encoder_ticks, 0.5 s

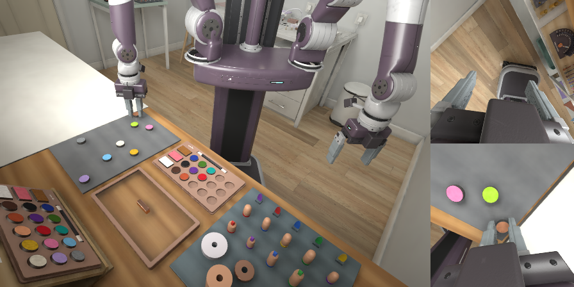R joints 66 17 43 115 -2 5 -64, 165 -426 766, -1 0 -100, -1 -100 0, 24. L joints 8 27 23 102 0 28 -8, 430 237 825, 0 0 -100, 0 -100 0, 94. Torso joints 632. Base. Camera 901 -189 1265, -76 7 -65, 2 100 8
2800,2236,2541,3355,2022,2110,1325,24,2133,2352,2312,3211,2048,2365,1962,94,632,0,0,2048

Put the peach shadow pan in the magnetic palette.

2710,2178,2516,3398,2032,2150,1405,0,2134,2353,2312,3211,2048,2365,1962,94,632,0,0,2048
